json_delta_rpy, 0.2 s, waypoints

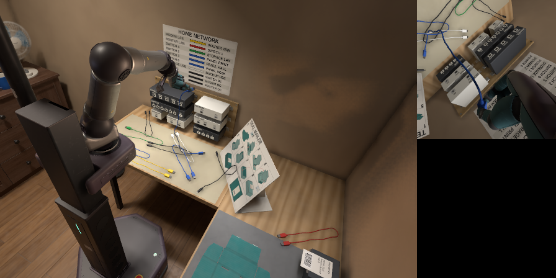R 483 -148 440, 59 -63 -50, 33 76 -56, 0, tips 17 35 124, 16 56 125, 7 45 63, -10 43 56, -22 42 51. Base. Camera -411 -650 997, 71 29 -64, 45 -89 9

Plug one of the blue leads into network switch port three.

{"arm": {"position": {"x": -5.9, "y": 3.7, "z": 71.5}, "rotation": {"roll": -6.2, "pitch": 2.6, "yaw": 2.9}, "thumb": {"thumb_x": 4.1, "thumb_y": 25.9, "thumb_z": -11.0}, "index": {"index_x": 5.2, "index_y": -26.1, "index_z": -12.9}, "middle": {"middle_x": 0.0, "middle_y": 0.0, "middle_z": -0.1}, "ring": {"ring_x": -0.5, "ring_y": -0.5, "ring_z": 0.5}, "little": {"little_x": 0.4, "little_y": 0.0, "little_z": -0.1}}, "base": {"forward": -0.1, "left": -0.2, "turn_left": 0.0}}
